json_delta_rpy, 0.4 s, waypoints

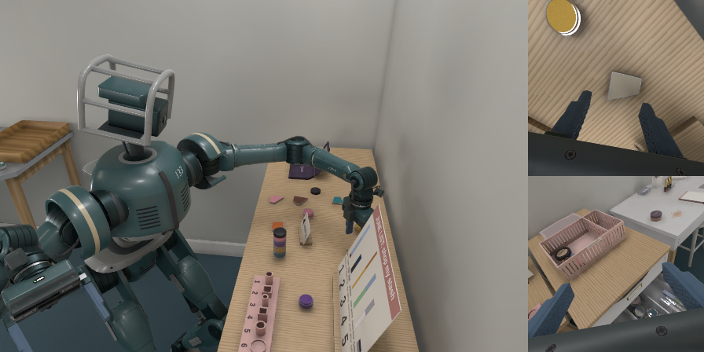R 376 -398 273, 88 -7 -46, -8 -100 0, 110. L 523 394 61, 0 0 -100, 88 -47 0, 60. Base. Camera 908 -534 831, -55 67 -50, 78 63 -1

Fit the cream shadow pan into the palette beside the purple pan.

{"left": {"position": {"x": 12.2, "y": -6.0, "z": -8.9}, "rotation": {"roll": 0.0, "pitch": -0.1, "yaw": 1.9}}}
